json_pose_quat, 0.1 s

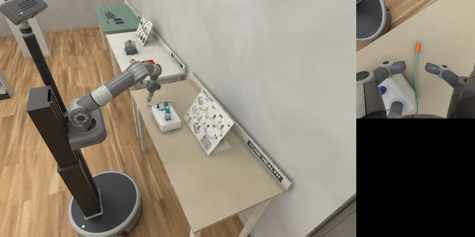R 561 354 102, -14 12 -98, 53 85 3, 38, tips 0 -32 158, 30 124 157, 0 29 160, -30 125 157. Base. Camera 200 -1045 1169, 30 68 -67, 92 -38 3
{"arm": {"position": [0.561, 0.354, 0.102], "rotation": [0.086, -0.275, -0.957, -0.038], "gripper": 0.038, "thumb": [0.000, -0.032, 0.158], "index": [0.030, 0.124, 0.157], "middle": [0.000, 0.029, 0.160], "ring": [-0.030, 0.125, 0.157]}, "base": [0.000, 0.000, 0.000]}

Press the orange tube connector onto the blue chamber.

{"arm": {"position": [0.563, 0.363, 0.083], "rotation": [0.136, -0.274, -0.950, -0.056], "middle": [0.000, 0.030, 0.160]}}
